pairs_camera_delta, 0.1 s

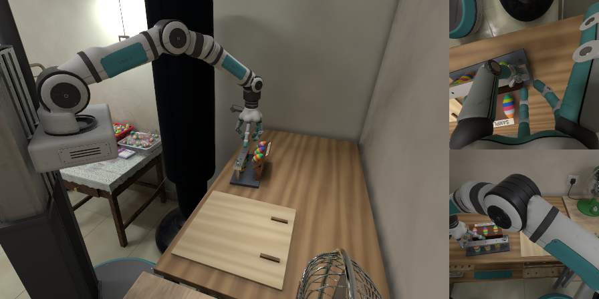R 118 -59 1195, -1 89 46, 100 -2 6, 37, tips 0 -27 146, 112 -37 130, 15 21 147, -16 21 146, -109 -35 133. Camera 612, 1 -89 -46

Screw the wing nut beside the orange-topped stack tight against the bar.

position x=+15 y=-8 z=+9 grip=+1 thumb thumb_x=+0 thumb_y=+0 thumb_z=+0 index index_x=+0 index_y=+0 index_z=+0 middle middle_x=+0 middle_y=+0 middle_z=+0 ring ring_x=+0 ring_y=+0 ring_z=+0 little little_x=-3 little_y=-1 little_z=-3
